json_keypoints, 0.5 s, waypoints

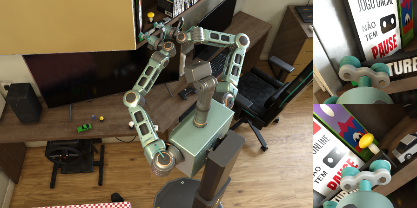R 608 -335 1516, 100 0 0, 0 -87 -50, 0. L 608 -209 1517, 100 0 0, 0 -87 -50, 0. Camera -314 716 2515, 42 -47 -78, -75 -66 0
{"right": {"points": [487.9, -335.3, 1516.3, 607.9, -326.5, 1520.8, 607.9, -343.8, 1510.8]}, "left": {"points": [487.7, -209.0, 1517.2, 607.7, -217.9, 1512.1, 607.7, -200.6, 1522.1]}}

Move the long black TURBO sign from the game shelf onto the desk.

{"right": {"points": [491.3, -336.2, 1515.9, 611.2, -326.4, 1520.9, 611.3, -343.7, 1510.9]}, "left": {"points": [492.0, -209.3, 1516.1, 612.1, -217.4, 1511.6, 612.0, -200.1, 1521.6]}}
